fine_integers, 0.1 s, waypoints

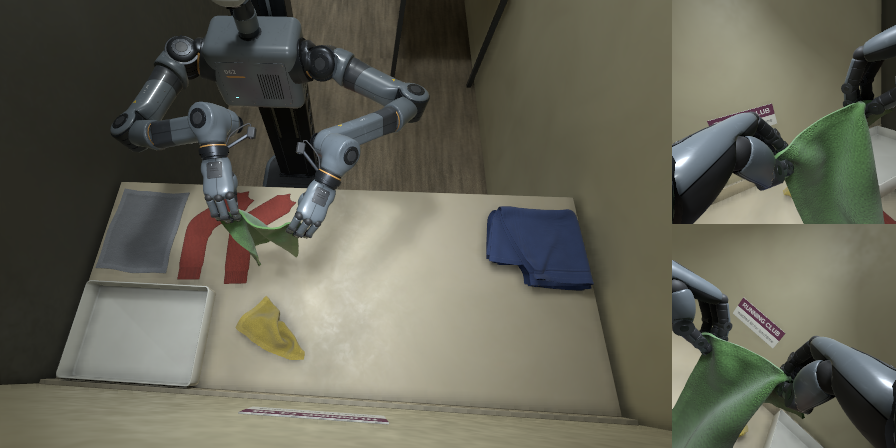R 618 50 430, 40 8 -91, 90 18 41, 0, tips 17 48 119, 25 59 124, 6 58 124, -13 53 121. L 630 188 387, 30 -49 -82, -93 3 -36, 0, tips 18 -42 122, 24 -57 123, 6 -51 125, -13 -49 121. Base. Camera 949 347 1196, -38 -6 -92, -7 100 -4
61821,5038,43025,18026,21927,4687,0,1704,4752,11912,2461,5931,12447,560,5760,12371,-1313,5336,12099,62956,18845,38713,19163,-21836,8967,0,1768,-4150,12212,2438,-5654,12336,560,-5139,12483,-1276,-4907,12057,0,0,0

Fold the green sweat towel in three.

62026,5148,41621,17357,22779,4657,0,2144,6850,10696,2274,3917,11546,560,4891,11957,-1326,5372,12099,62862,20286,39440,18360,-24103,7780,0,2188,-7203,10513,2339,-3863,11541,560,-3916,11800,-1290,-4965,12056,39,0,5
